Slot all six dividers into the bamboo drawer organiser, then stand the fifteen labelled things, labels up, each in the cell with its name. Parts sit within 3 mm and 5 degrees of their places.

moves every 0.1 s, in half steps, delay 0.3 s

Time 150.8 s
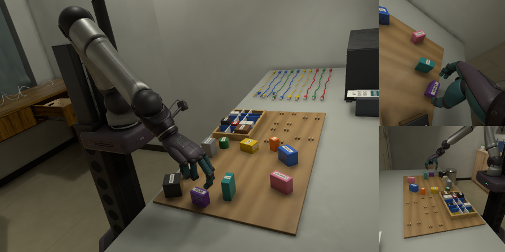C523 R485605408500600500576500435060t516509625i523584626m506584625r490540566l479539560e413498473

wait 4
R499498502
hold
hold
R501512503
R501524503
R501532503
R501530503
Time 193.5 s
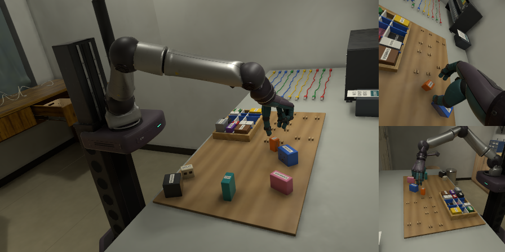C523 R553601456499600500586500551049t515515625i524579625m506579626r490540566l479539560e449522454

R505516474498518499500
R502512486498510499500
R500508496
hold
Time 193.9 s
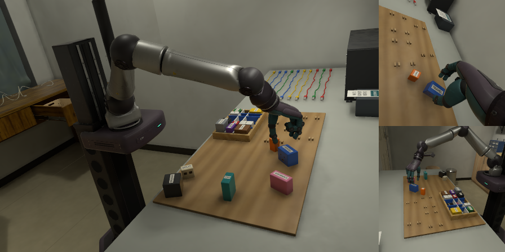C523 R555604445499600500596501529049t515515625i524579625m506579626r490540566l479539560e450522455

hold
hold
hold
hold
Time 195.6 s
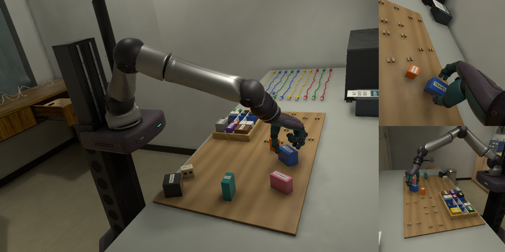C523 R556612444500600500597500526049t515515625i524579625m506579626r490540566l479539560e451525454

hold
hold
hold
Rt502511500i498497501m498495501
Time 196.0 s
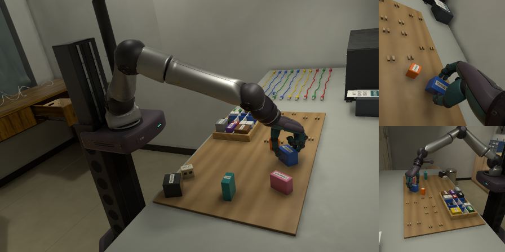C523 R556613444500600500597500526049t515515625i524579625m506579626r490540566l479539560e452525453

hold
Ri498496500m498495500
Rt500505499i499494499m499494499
Rt500505499i500494500m500494499
Rt500505499i500495500m500493498
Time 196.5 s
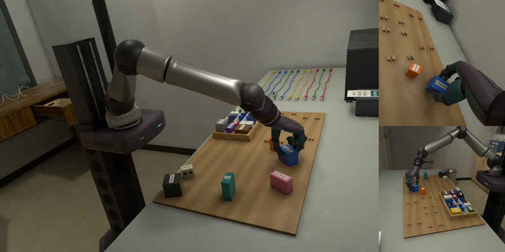C523 R556613444500600500597500526036t516524625i522575626m504574626r490540566l479539560e452525453

Rt500507499i500495500m500493498
Ri500494499m500493498
Rt499509499
Rt499510498
Rt499511498
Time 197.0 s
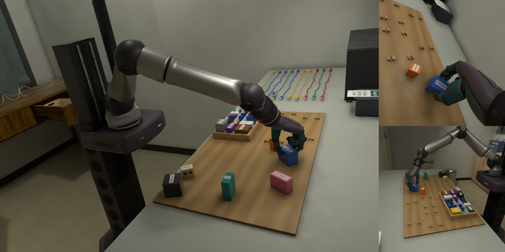C523 R556613444500600500597500526033t516523625i521572626m504571626r490540566l479539560e452525453

hold
hold
R498488499
R497476501
R496456509500502500500
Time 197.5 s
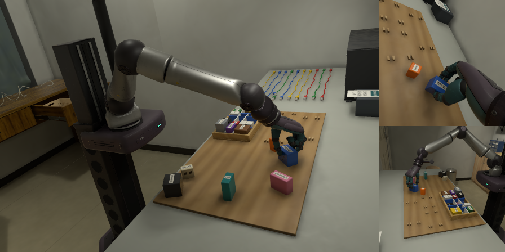C523 R556613444500600500597500526033t516523625i522571626m504570626r490540566l479539560e452525453

R491438520500504500500
R485418539500508500500
R477410558500514500500
R466424590500522500500
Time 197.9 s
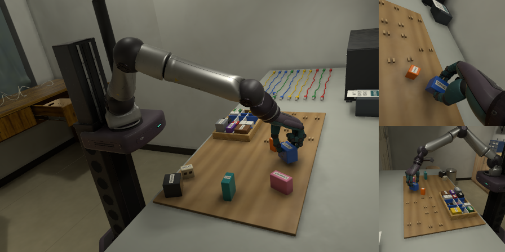C523 R556608445500600500597500525033t516523625i522571626m504570626r490540566l479539560e450522455

R454448617500528500500
R445474638499534502500
R444486646499536502500
R443494648501536503500
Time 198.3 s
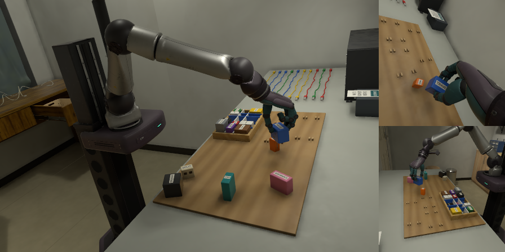C523 R551595458500600500599500514033t516523625i522571626m504570626r490540566l479539560e445507468

R441494647502536501500
R443494643502536501500e470450635
R444492639500534500500e463464617
R446492636500534500500e463474597
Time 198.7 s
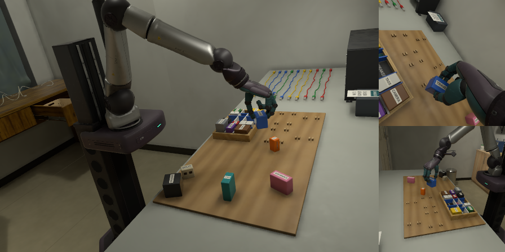C523 R541594483499600500600501493033t516523625i522571626m504570626r490540566l479539560e441493492

R447494634500534500500e462482584
R448498630500534500500
R453504625500532500500
R459516606501528498500
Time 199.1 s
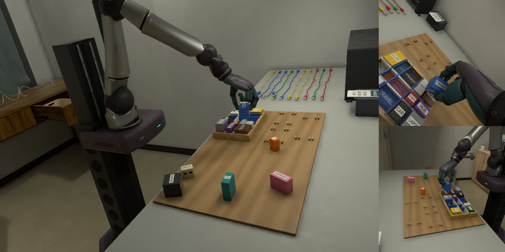C523 R532593506499600500597501474033t516523625i522571626m504570626r490540566l479539560e434488510

R467528586501522498500
R478536556502516501500
R487538529502508501500
R493534510
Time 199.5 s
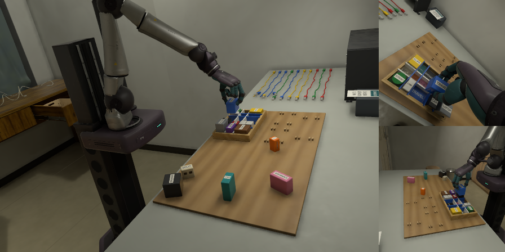C523 R525595525499600500591501459033t516523625i522571626m504570626r490540566l479539560e432487517

R497524503
R497514501
hold
hold
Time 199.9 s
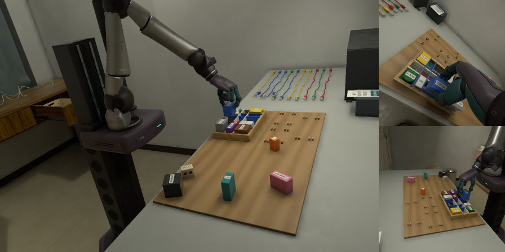C523 R523602529499600501589501455033t516523625i522571626m504570626r490540566l479539560e437488519

hold
hold
hold
hold
R497498497
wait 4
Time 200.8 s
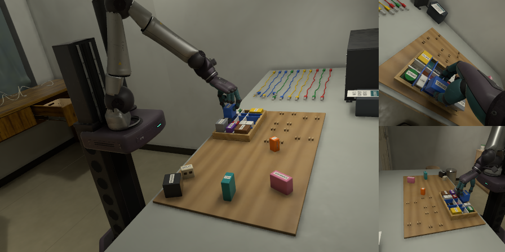C523 R523602529499600501590501456033t516523625i522571626m504570626r490540566l479539560e437488519

R498500499501502498500
R497504501
R497508501501502498500
R498510499501502498500
R496510498
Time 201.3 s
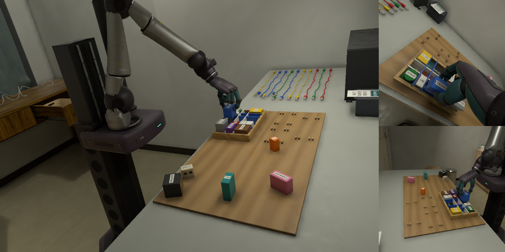C523 R523603529499600501589501455033t516523625i522571626m504570626r490540566l479539560e437488519

R496512498
R498512499
R498512499
R498510499
